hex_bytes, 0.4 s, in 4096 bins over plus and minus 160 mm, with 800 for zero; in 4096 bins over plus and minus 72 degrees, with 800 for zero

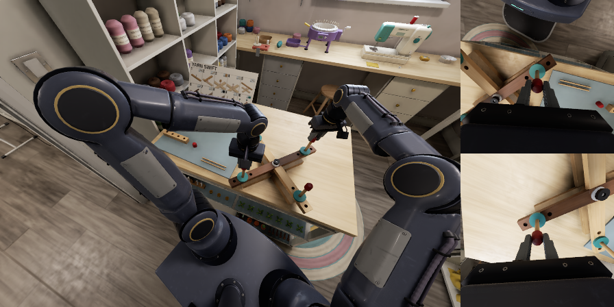R 364 495 451, -1 99 15, -100 0 -9, 23. L 54 497 310, 0 100 0, -96 0 27, 23. Base. Head 37 54. Camera 674, 0 80 59, 100 0 0

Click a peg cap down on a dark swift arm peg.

7E07F8786800800800FFF7F27FF7988037FA800ACF800800800800800
